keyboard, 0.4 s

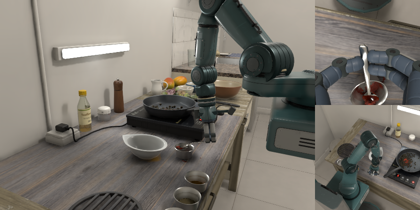R 186 365 755, 14 97 -20, -19 -17 -97, 3, tips 0 -11 109, 10 6 107, -10 6 109. Camera 426, 0 30 95, 100 -1 0

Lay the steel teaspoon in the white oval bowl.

> d2 r11 s2 e1 x3 index 0 1 2
